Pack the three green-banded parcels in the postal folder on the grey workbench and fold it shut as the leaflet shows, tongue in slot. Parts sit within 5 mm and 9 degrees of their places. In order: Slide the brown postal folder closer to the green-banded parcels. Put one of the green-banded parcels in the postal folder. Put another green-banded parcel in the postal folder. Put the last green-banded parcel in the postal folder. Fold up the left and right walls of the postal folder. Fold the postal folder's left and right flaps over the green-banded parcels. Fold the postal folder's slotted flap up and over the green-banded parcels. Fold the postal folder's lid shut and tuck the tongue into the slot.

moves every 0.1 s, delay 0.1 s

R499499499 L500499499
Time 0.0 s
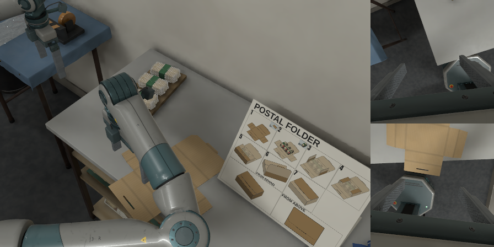C549 R464728415500600500563500423128e498696347 L386738527500600500563500423128e310706540

B502497500
B506490501
B512481503
B519472505
B525463505
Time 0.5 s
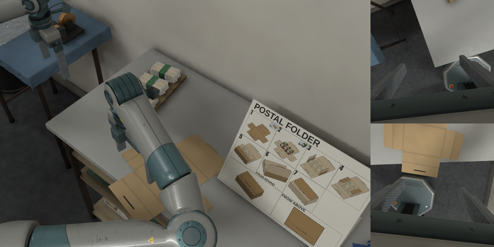C549 R471728414500600500564499423128e507696345 L393738525500600499564500423128e318706537

B529456506
R501500498 L500499498 B532451507
B534447508
B536445508
B536445508
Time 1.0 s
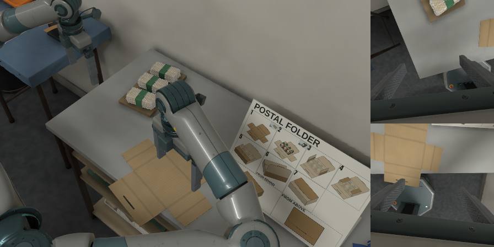C549 R502728408500600500566500425128e539696340 L420738516500600500566500425128e344706526

B535447507
B533450507
B529455507
B525462506
B520469504
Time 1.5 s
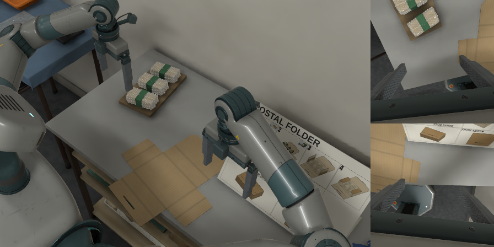C549 R531728402500600500568500427128e569696337 L447738509499600500568500427128e369706517

B515478503
B508487502
hold
hold
hold
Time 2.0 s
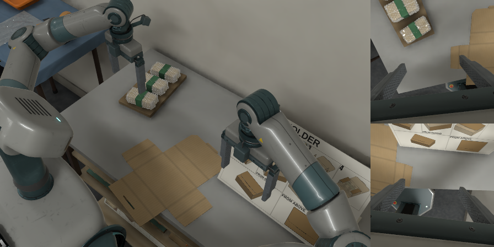C549 R538728401500600500568500427128e577696335 L452737507500600500568500427128e376705515

hold
hold
hold
hold
hold
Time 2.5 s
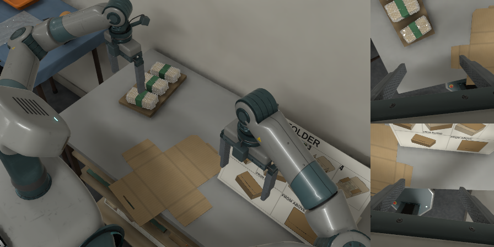C549 R538728402500600500568500427128e576696336 L453738507500600500568500427128e376706515

hold
hold
R491507503500490500500e500495503 L502507507500497500500e498497500
R481515509500479500500e499489507 L504517517500493500500e494489500
R469525515500465500500e497480515 L507528529500488500500e492485500
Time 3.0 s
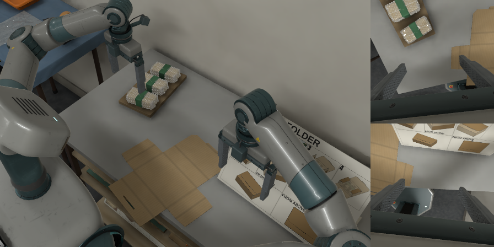C549 R535730403500600500575500434128e576695336 L453740510499600499571500429128e375704515

R461531520500456500500e496477522 L509535538501485499500e495490500
R457535521500450500500e493491533 L510540542501483499500e501500500
R455537522501448500500e492508539 L509544543501483499500
R454538522501447501500e489522546 L508549537501485499500
R454539523501447501500e486527547 L507552529501488499500e503514499
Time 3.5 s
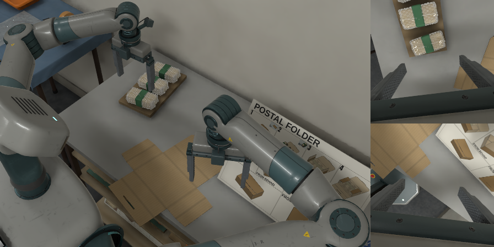C549 R518745412501600499600499499128e573692351 L457757526500600499585500447128e374704515

R456541521500450501500 L504548517e504523498
R460544519501454501500 L503539508501496500500e504520498
R469550515501464500500 L501524502
R478554510501474500500 L501511500
R487550505501485500500
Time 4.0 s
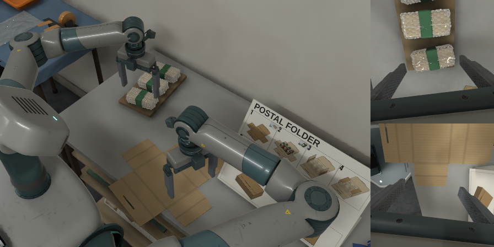C549 R502765421500600499582500557128e567706367 L458773531500600499588500453128e375710514

R494541501
R498525500 L500499498
hold
R500503499
hold
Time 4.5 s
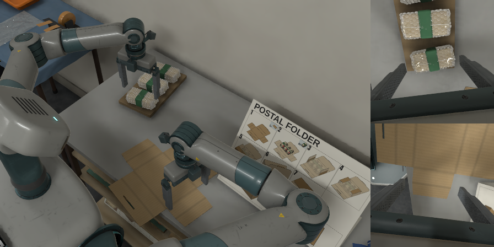C549 R501776421500600500578500562128e565714367 L458773531500600500588500453128e375711514

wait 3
R500498498 L500498498
L500497498
hold
R500499498
hold
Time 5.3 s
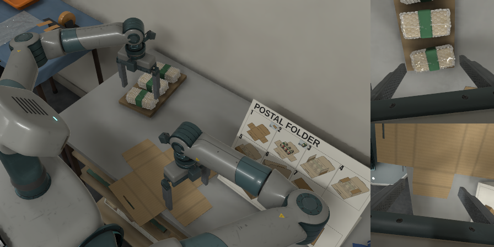C549 R501776421500600500578500562128e566714367 L458773531500600500588500453128e375711514

hold
R500512499
R501525499
R501534499
R501535499
R500529498
